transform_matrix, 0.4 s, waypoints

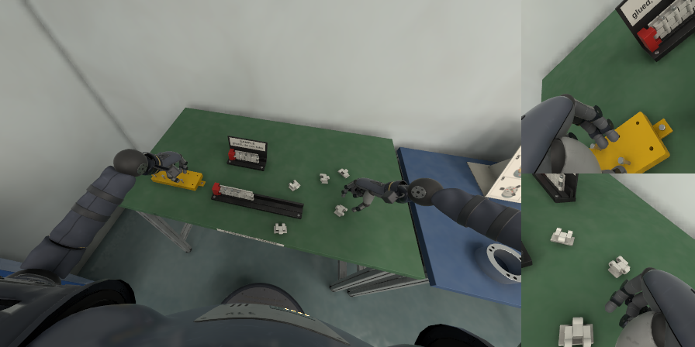R 481 -268 44, -15 28 -95, 88 47 -1, 29, tips 15 16 124, 15 77 126, 6 43 74, -10 40 66, -21 39 59. L 500 352 80, 2 4 -100, -99 12 -2, 27, tips 15 -26 125, 23 -67 125, 6 -68 125, -10 -40 66, -21 -39 60. Base. Head 7 54. Camera 123 9 651, 59 7 -81, 12 -99 0
right matrix: -0.439 0.885 -0.155 0.481 0.839 0.466 0.282 -0.268 0.322 -0.006 -0.947 0.044; gripper: 0.029; thumb: 0.015 0.016 0.124; index: 0.015 0.077 0.126; middle: 0.006 0.043 0.074; ring: -0.010 0.040 0.066; little: -0.021 0.039 0.059
left matrix: -0.121 -0.992 0.023 0.500 -0.992 0.122 0.040 0.352 -0.043 -0.018 -0.999 0.080; gripper: 0.027; thumb: 0.015 -0.026 0.125; index: 0.023 -0.067 0.125; middle: 0.006 -0.068 0.125; ring: -0.010 -0.040 0.066; little: -0.021 -0.039 0.060
base: 0.000 0.000 0.000
head: 0.116 0.936

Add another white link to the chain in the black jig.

right matrix: -0.600 0.704 -0.381 0.485 0.593 0.711 0.378 -0.272 0.537 0.001 -0.843 0.044
left matrix: -0.121 -0.992 0.024 0.502 -0.992 0.121 0.041 0.362 -0.044 -0.018 -0.999 0.067; thumb: 0.015 -0.026 0.124
